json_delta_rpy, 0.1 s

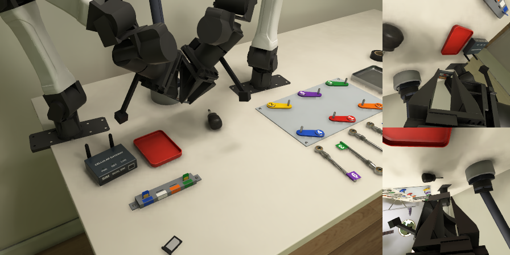R 173 -55 121, -34 72 -61, -90 -43 -2, 21. L 204 -24 114, -26 -60 -76, 36 -79 50, 31. Camera 828 -305 549, -72 34 -60, 42 91 0

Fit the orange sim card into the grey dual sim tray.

{"right": {"position": {"x": 1.7, "y": -5.4, "z": 5.7}, "rotation": {"roll": -0.5, "pitch": 0.2, "yaw": -0.2}, "grip": 0.32}, "left": {"grip": 0.28}}
